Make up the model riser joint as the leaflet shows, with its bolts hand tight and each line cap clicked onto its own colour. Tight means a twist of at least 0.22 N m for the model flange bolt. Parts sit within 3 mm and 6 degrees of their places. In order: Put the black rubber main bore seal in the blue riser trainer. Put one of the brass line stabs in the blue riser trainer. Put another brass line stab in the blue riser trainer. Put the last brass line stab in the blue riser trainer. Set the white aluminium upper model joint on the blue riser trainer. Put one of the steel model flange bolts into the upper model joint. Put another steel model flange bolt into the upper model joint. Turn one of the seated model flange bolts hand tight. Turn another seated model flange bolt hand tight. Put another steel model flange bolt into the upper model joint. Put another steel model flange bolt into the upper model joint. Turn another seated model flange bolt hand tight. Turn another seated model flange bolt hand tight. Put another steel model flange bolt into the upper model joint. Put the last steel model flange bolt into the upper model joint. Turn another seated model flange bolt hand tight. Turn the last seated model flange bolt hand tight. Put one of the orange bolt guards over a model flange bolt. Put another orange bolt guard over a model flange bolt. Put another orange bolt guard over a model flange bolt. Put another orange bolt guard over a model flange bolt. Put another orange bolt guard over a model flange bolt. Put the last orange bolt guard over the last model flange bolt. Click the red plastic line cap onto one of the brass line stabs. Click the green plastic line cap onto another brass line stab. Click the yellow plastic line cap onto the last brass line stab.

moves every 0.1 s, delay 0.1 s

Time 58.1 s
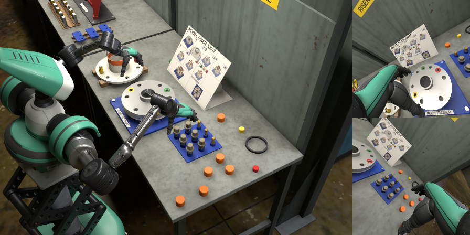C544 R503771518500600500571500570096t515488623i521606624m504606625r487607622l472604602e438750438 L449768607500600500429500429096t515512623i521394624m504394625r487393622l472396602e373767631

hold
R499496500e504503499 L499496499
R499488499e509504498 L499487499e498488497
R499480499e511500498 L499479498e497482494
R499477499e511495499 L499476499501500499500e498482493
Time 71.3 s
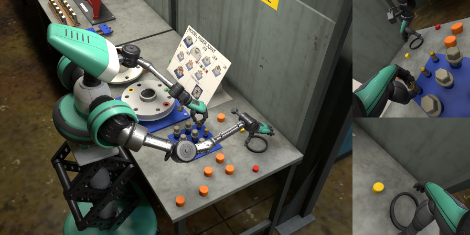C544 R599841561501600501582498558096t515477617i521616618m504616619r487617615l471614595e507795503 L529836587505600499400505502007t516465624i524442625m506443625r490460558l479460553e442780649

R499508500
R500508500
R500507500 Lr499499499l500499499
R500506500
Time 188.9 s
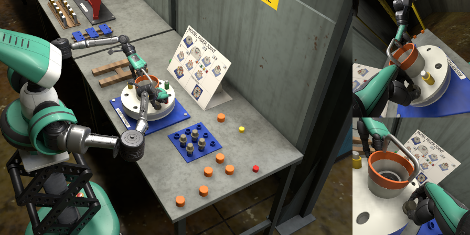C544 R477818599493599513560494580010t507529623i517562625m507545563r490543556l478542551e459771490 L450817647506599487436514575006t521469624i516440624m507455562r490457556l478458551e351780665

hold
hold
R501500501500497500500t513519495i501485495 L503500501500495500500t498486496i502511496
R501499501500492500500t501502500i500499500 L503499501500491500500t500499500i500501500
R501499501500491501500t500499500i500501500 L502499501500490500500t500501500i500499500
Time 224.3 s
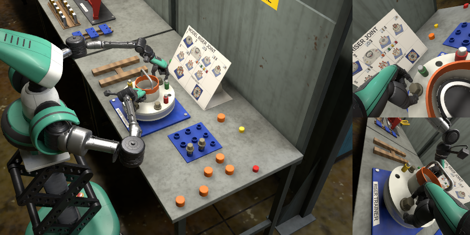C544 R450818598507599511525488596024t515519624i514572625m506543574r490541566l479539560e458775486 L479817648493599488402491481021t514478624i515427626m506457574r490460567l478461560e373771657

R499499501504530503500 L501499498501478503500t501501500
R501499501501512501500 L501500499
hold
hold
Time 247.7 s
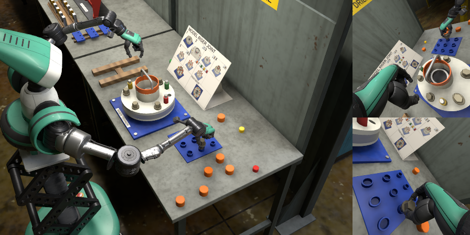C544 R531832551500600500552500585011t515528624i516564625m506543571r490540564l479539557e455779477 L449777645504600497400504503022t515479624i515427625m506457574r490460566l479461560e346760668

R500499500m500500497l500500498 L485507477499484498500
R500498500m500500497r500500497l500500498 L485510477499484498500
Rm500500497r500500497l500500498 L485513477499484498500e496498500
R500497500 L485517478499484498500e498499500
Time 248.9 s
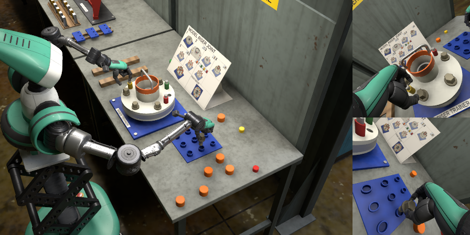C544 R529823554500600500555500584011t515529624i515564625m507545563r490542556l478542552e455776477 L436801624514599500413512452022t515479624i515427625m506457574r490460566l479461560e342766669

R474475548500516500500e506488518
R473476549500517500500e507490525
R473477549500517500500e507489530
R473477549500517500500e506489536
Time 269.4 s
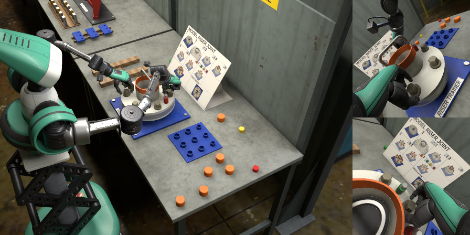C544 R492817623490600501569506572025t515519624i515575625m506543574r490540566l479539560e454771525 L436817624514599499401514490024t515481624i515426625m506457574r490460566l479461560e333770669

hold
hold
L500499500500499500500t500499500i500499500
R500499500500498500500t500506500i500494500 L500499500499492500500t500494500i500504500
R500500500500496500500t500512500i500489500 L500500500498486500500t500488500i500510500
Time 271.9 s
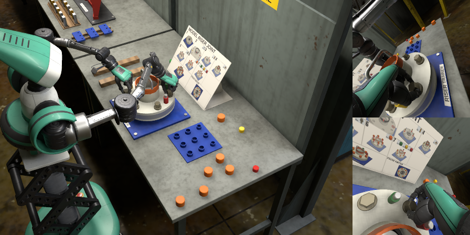C544 R492818624490600501599510509009t507530623i518562625m507545563r490542556l478541551e447767539 L436817625514599499417512554009t526469624i518436625m507455563r490458556l478458551e331768669

Lt485471487
Rt521531487i502474489
hold
Rt522532486 Lt483471487i504529487r499499500
R499499499t514524492i501479491 Lt490477491i503522491
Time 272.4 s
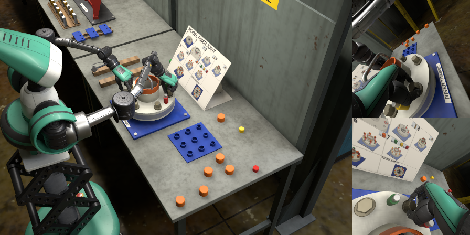C544 R492818624491600500600509501010t508529623i518563625m507545563r490543556l478541551e446767542 L437817625513599499421511561009t526469624i517436625m507455563r490458556l478459551e333768669

R499499499500497501500t506508498i500493498 L500499500500497499500t495493498i502508498r500500499
R499498499500493501500t500499500i500501500 L501498500500492499500t500501500i501499500r501501500
R499498499500491501500t500499500 L500498499501490500500t500501500i501499500
R500497499500490500500t500498500i500501500 L500497499500491500500t499501500i500498500
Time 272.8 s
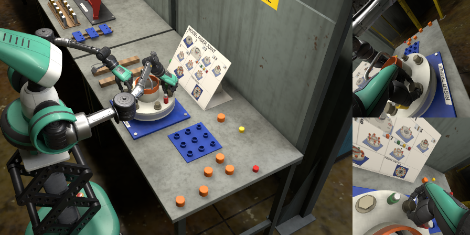C544 R492817624490600500599510508013t508528623i518565625m507545563r490543556l478541551e447767540 L437817625514599500417512555012t527472624i516435625m507455563r490458556l478459551e332768669

R500495500500490500500t499498500i500501500 L500494499500491500500t499501500i500497500
R500491500500491500500t501493500i500505500m500499502r500499501l500499501 L499489499500491500500t498506500i500494500m500500502r500500501l500501501
R499483500t504493500i498508500m500499505r500498504l501498503 L496477498500494501500t492507500i499495500m500501506r500502503l501503503
R500474499500498500500t506495501m500500506r500499504l501498505 L491465497499496501500t491506500r499501506l500502505
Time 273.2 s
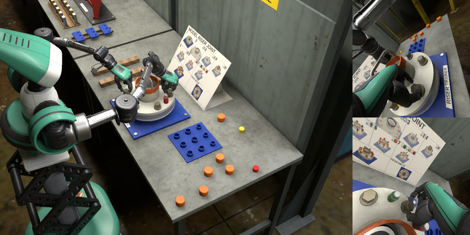C544 R492815624490600498597510521018t508523624i518569625m507545564r490542557l478541552e449767537 L437813625514599502411512544018t525476624i517430625m507455564r491458557l478459551e331767669

R499464498t505499501i498502500m500500506r500499507 L481459496498495501500t492502500m500500506
R498458496500498500500i498500500m500500506e502479496 L473457497497492502500i499499500m500500506r500500503l500500502
R495457492501496500500t502501500m500499505r500499505l500500502e506478488 L478456506495489504500t498499500r500500502l501500502
R492459487502495499500r500500502 L491457516493486505500r500500502e493488499
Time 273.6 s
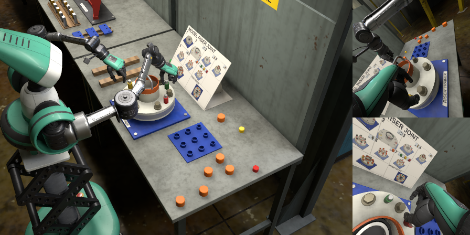C544 R491799623491600499597510524023t514521624i515573625m507544572r490540564l479539556e449761536 L428796624512599500407511535022t516480624i515428625m507456572r490459562l478461556e325763669

R489469478504491499500l500500502 L512467527493486504500t499500500r500500502e509489500
R485480471506487499500r500500501 L530480533494488503500m499500501r500500502l500500502e522492502
R482497465507485499500l501500502 L539496535495491503500r500500502
R480510464506484499500 L540509533497492502500
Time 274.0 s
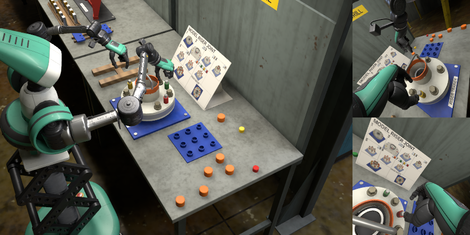C544 R486788613493600504592505538022t515521624i515573625m507543574r490540566l478539558e455756521 L434784636508599492402509516022t515479624i515428625m506456574r490459565l479461558e327759669

R481521467506485499500 L536523529498494500500l500500501
R482527472505487500500 L530534524498495500500
R487529481503491501500 L519537516
R493526490502495501500 L510534508
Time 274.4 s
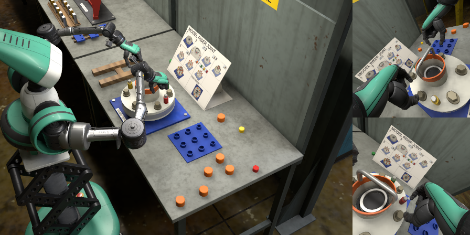C544 R478797600494599511583499556022t515521624i515573625m507543574r490540566l479539559e460764499 L449794647506599488401507507022t515479624i515428625m506456574r490459566l478461560e338761669

R497519496 L504525504
R498512498 L501515501
L500507500
R500501500
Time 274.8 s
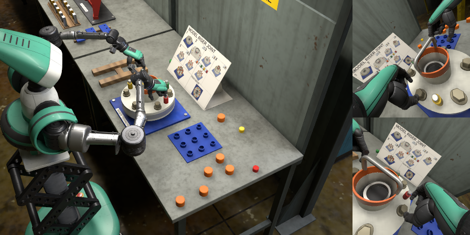C544 R477804598493599512581499558022t515521624i515573625m507543574r490540566l479539560e459769494 L450803648507599488401508507022t515479624i515428625m506456574r490459566l478461560e339765669

hold
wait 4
R499500500 L500499500
R499500501
hold
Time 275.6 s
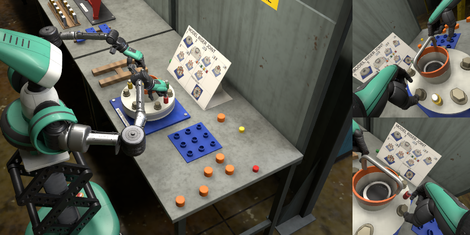C544 R477804598493599512581499558022t515521624i515573625m507543574r490540566l479539560e459769494 L450803648507599488401508507022t515479624i515428625m506456574r490459566l478461560e339765669

hold
hold
R501510500 L500509499500499500500
R501520500500499499500e499506498 L500520499499499500500
R500526500e499508498 L500526500
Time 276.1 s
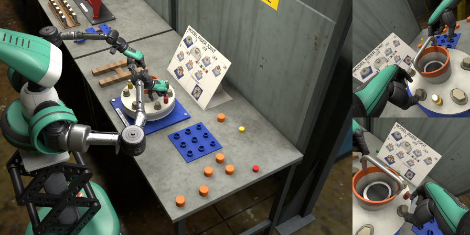C544 R477805599493599512581499558022t515521624i515573625m507543574r490540566l479539560e459769494 L450805648507599489401508507022t515479624i515428625m506456574r490459566l478461560e339765669

R500525501e499509498 L500525501
R500520500e499508499 L499520500
R500513500 L500512500
R500506500 L500506499
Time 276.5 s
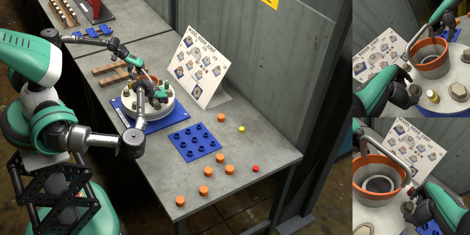C544 R477816599493599512581499559022t515521624i515573625m507543574r490540566l479539560e459773494 L451815648507599488400508506022t515479624i515428625m506456574r490459566l478461560e339768669

hold
hold
hold
R499499500501503500500t500505500i500495500 L499499501500502500500t500495500i500504500
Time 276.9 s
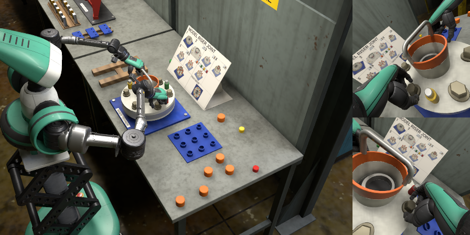C544 R477817599493599512581498559022t515521624i515573625m507543574r490540566l479539560e459774494 L451817648507599488401508506022t515479624i515428625m506456574r490459566l478461560e339768669

R499499500501505500500t500511500i500489500 L499499501500504500500t500489500i500509500
Rt500511500i500488500 L499499501500504500500t500489500i500510500
R499500500500502500500t500502499i500497499 Li500508500
Rt501512496i502487496m500500499r500500498l500500498 L500500500501501500500t500494498i501506498m500500499r500500499l501500499
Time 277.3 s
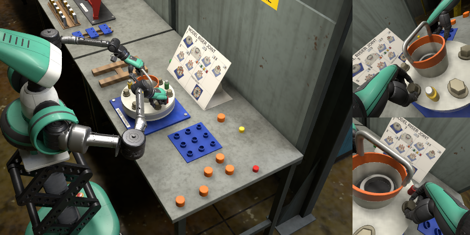C544 R477817599494599513584498555012t515528625i515566626m507543574r490540566l479539560e459774494 L450816648507599487401508511012t515472625i515434626m506456574r490459566l478461560e339769669

R499500500499502501500t503524491i505476490m500500497r500500497 L500500500501502500500t501482493i503518493m500500497r500500497l501500498
R500499500499509502500t504529488i506470487l501500497 L500500500501509499500t503471488i505528488l501500497
R499499500499517502500t503528489m500500497r500500497 L500499500501516498500m500500497r500500497
R499499500499520502500t503529488i504470487m500500497r500500497l501501497 L500499501501519497500t502470488i505528488m500500497r500500497l501500497
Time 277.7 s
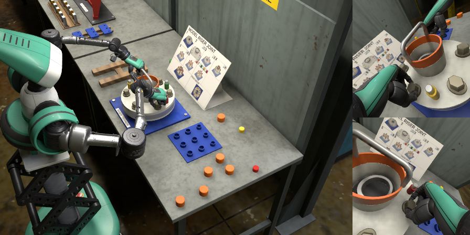C544 R477818599493599513589500547009t514530623i515565625m507543571r490540564l479539557e459774495 L450817648506599488402508520009t516471624i515436624m506456571r490459563l479461557e340769669

R500499500499520502500m500500497r500500497 L500499501501520497500m500500497r500500497e508502499
R500499499499520503500t507529489m500500497r500500497l500500498e500496518 L501499501501519497500m500500497r500500497l500500498
R499499500499519503500t509529489m500500497r500500497l500500498 L501499501501518498500t497471489i505529488m500500497r500500497l500500498
R499499500498518502500 L501499501501517498500t495471488m500500497l500499498
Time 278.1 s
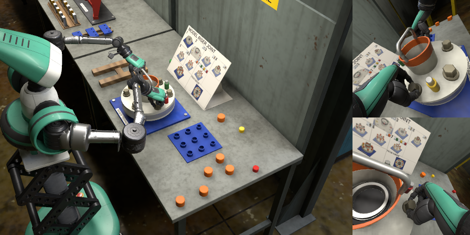C544 R477818599493599513598504519008t510531623i519564625m507544567r490540560l479540554e459774502 L451817649507599488412512546008t522470624i516436625m506456568r490460560l479461554e343770668

R499499500498516502500t512528489m500500497r500501497l500501498 L501499501501516498500
R500499500499512501500 L501499501501512498500t491472488i506529487m500500497r499499498l500499499
R500499500499508501500t515528489m500501498 L501499500501508499500
R499499499499506501500t517528488i501472487r500501499l500501499 L500499500500506499500t488473489m500499498l500499499
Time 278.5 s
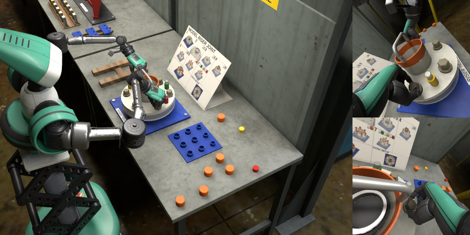C544 R477818600494599513600506499007t507532623i520563625m507544564r490541557l479541552e458774508 L451817649507599488423513562007t525469623i515436625m506456564r490459557l479460552e347772667

R499499499499505501500 L501499500500505499500
R499499499500505501500t518529488m500501499r499501499 L501499500501505500500t486473489r500499499l500499499
R499499499500505501500 L500499500501505500500
R499499499499505501500t520530487i503473488r499502499 L500499500501505499500t485473488i506530486r500498499
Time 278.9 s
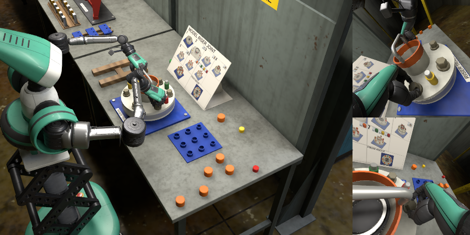C544 R477818600494599513599507492009t507531623i517564625m507545563r490542556l478542551e458774510 L451817649506599488427513567008t525469623i515436625m506455563r490458556l478459551e349773667

R498499499499505501500 L500499500500504499500
R500499500501499500500t521530487i502472488 L499499500500499500500t484472488
Ri500471486
R500499502 Lt483472488
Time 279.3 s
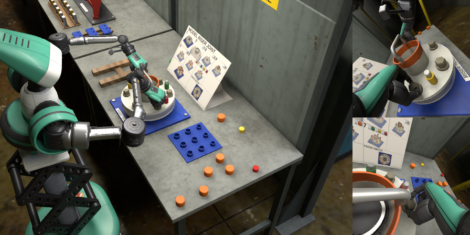C544 R477818599494599513599508491009t510531623i521563625m507545563r489543556l478542551e458774511 L451817649506599488428513568008t524469623i515436625m506455563r490457556l478459551e349773667

R500499502500500500500t520530486i501471487
Rt521531486i503473489 L500499500500501500500
R499499500500499500500t512519495i501485495 L500499500500499500500t492484495i504518494
R499499501500495500500t500502500i499499500 L500499500500495500500t499498500i500502500
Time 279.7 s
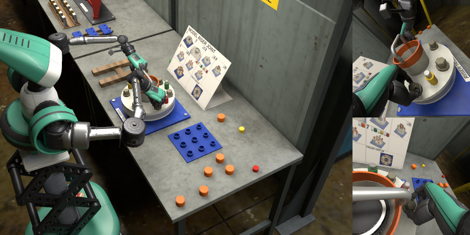C544 R477818599494599513599507492010t511530623i518564625m507545563r489543556l478542551e458774510 L451817649506599488427513567009t523469624i515436625m506455563r490457556l478459551e349773667

R500498501500491500500t498499500i499501500 L500498500500491500500t501500500i500499500
R500498500500490500500t499499500i500501500 L499498500500490500500t500501500i500498500
R500496499500491500500t500499499i500501499 L499497500500491499500t500501499i500498499
R500492500500491500500t500498499i500502499 L500494499500491499500t500502500i500498500
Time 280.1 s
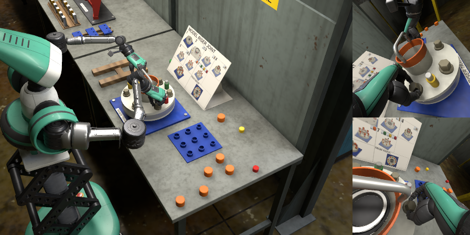C544 R477817600492599512600507505014t509527624i517566625m507545563r489543556l478542551e458774508 L451816649507599489419513557012t524472624i515433625m506455563r490457556l478459551e346772668

R503488496500493500500t502492500i499507500m500499504r500499502l500499501 L500489502500493500500t497507500i500494500m500501504r500501502l500501502
R510486486499499500500t504493501i499508501m500499506r500498506l501498505 L499484507501498501500t493507500m500500506r500502506l501502505
R519489475499504499500t505496501i499504501m500500506r500499504l500499504 L497484516503504502500t492505500i500497500m500500506r500501504l500501504
R527497464499507499500i499500500m499500506r501497504l500499503e501495473 L496489529504510503500m500500506r500503504
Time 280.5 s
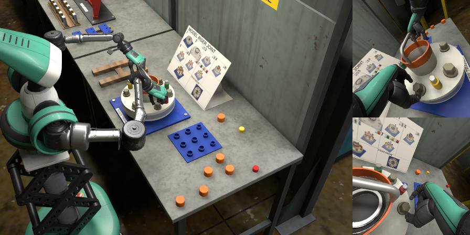C544 R480812596492599511599507511023t512521624i516573625m507544567r490541560l478540554e459772504 L451811651508599490416512552021t520478624i515428625m506456567r490459560l478460554e344770668

R528506461498508499500m499499505r501498504l500500502e500498471 L495496536505512503500m500501505r500502504l500500502
R525510467498507500500t501500500m500499504e499501476 L496500532504511503500t499500500
R517511477499505500500m500500502r500500502l501500502e499502485 L496503523503508502500t499500500m500500502
R510509487499503499500m500500502r500500502e499502491 L498504514503505501500r500500502l501500502
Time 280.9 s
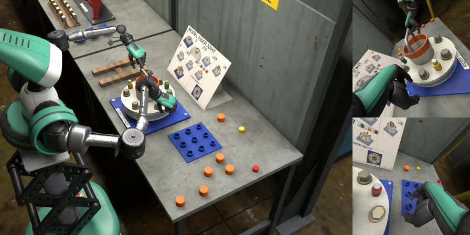C544 R491815581494599510600506500022t514521624i515573625m506543573r491539564l478540557e459772493 L449810665503600495424505565022t516479624i515427625m506457573r490461564l478460557e349769667

R503506494r500501501l500500502 L499504507m500500501r500499502
R501503498r500501501 Lm500500501
Ll500500501
Rl500500501
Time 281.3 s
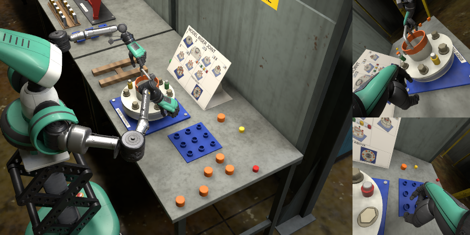C544 R493817579495599509600505499022t514521624i515573625m506543574r491540565l478540559e459772490 L448811668502600497426504567022t515479624i515427625m506457574r490460566l479460559e351770667

Rl501499501 Ll500501501
Ri500502500
Rt500493502i501509502m500502507
Rt500482502i503518502m499511531
Rt501476500i506527499m498540547
Rt501475497i506522497m500552540
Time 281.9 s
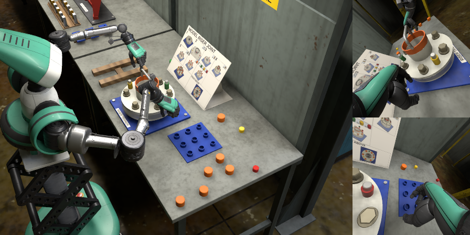C544 R493817579495599509600505499036t514513626i516582627m506545586r491540566l479539560e459772490 L448811668502600497426503567022t515479624i515427625m506457574r490460566l478461560e351770667

Ri505513498m501549519
Ri503506499m502528503
Rm501513499
hold
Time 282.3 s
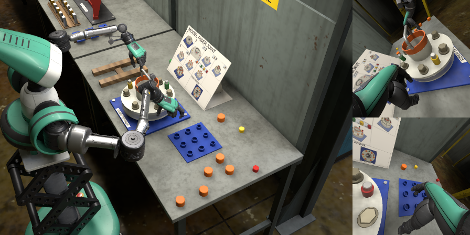C544 R493817579495599509600505499096t515489623i523605624m506602626r491540566l479539560e459772490 L448811668502600497426503567022t515479624i515427625m506457574r490460566l478461560e351770667

Rm500502500
hold
Li500498501
Lt499507502i501492502m499499507
Lt499518502i502481502m498489532
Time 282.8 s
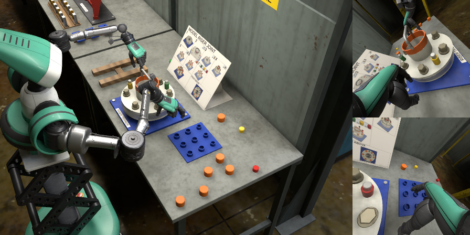C544 R493817579495599509600505499096t515488623i523604625m506607625r491540566l479539560e459772490 L448811668502600497426503567023t515480624i515426626m506457574r490460566l478461560e351770667

Lt500524500i506474499m498460547
Lt501525497i506478497m499447541
Li506486497m502451519
Lt500509498m502472503
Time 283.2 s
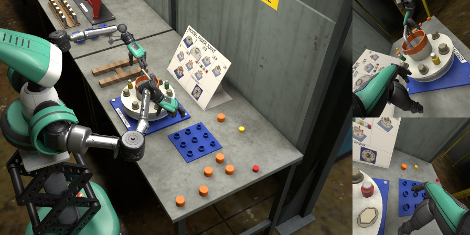C544 R493817579495599509600505499096t515488623i523604625m506607625r491540566l479539560e459772490 L448811668502600497426503567086t515507624i521398625m504413625r490460566l478461560e351770667

Lm502487499
hold
hold
hold
hold
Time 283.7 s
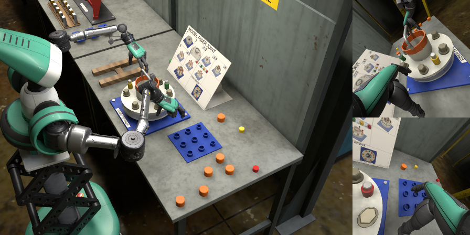C544 R493817579495599509600505499096t515488623i523604625m506607625r491540566l479539560e459772490 L448811668502600497426503567096t515512623i523394624m507394625r490460566l478461560e351770667

R507499490t500504501i500499500m500499500
R515499478499499500500t500512501i500493500m500493500
R524503465498498499500t500517501i500489500m500488500
R531507457498497499500t500514500i500491499m500488500
